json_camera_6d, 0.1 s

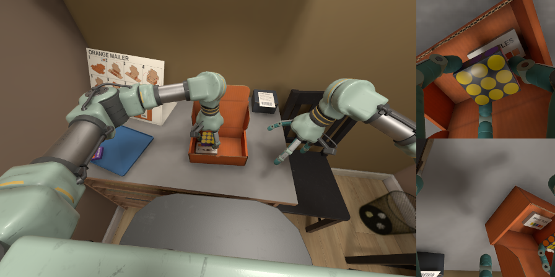R 272 27 580, -28 54 79, -96 -21 -19, 142, tips 0 -82 147, 71 41 147, -71 41 146. L 6 1 643, 0 62 79, -100 -6 5, 61, tips 0 37 146, 33 -19 146, -35 -20 146. Base. Head 5 52. Camera 614, 0 -61 -79
{"right": {"position": [0.272, 0.027, 0.580], "rotation": [-0.067, 0.811, -0.581, -0.959, -0.213, -0.187], "gripper": 0.142, "thumb": [0.000, -0.082, 0.147], "index": [0.071, 0.041, 0.147], "middle": [-0.071, 0.041, 0.146]}, "left": {"position": [0.006, 0.001, 0.643], "rotation": [-0.072, 0.783, -0.618, -0.997, -0.056, 0.045], "gripper": 0.061, "thumb": [0.000, 0.037, 0.146], "index": [0.033, -0.019, 0.146], "middle": [-0.035, -0.020, 0.146]}, "base": [0.000, 0.000, 0.000], "head": [0.088, 0.908]}

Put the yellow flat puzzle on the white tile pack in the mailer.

{"right": {"position": [0.272, 0.026, 0.580], "rotation": [-0.067, 0.812, -0.580, -0.959, -0.212, -0.187], "gripper": 0.142, "thumb": [0.000, -0.082, 0.146], "index": [0.071, 0.041, 0.147], "middle": [-0.071, 0.041, 0.147]}, "left": {"position": [0.015, 0.006, 0.673], "rotation": [-0.073, 0.787, -0.613, -0.997, -0.054, 0.049], "gripper": 0.046, "thumb": [0.000, 0.028, 0.143], "index": [0.017, -0.012, 0.141], "middle": [-0.017, -0.012, 0.141]}, "base": [0.000, 0.000, 0.000], "head": [0.090, 0.907]}
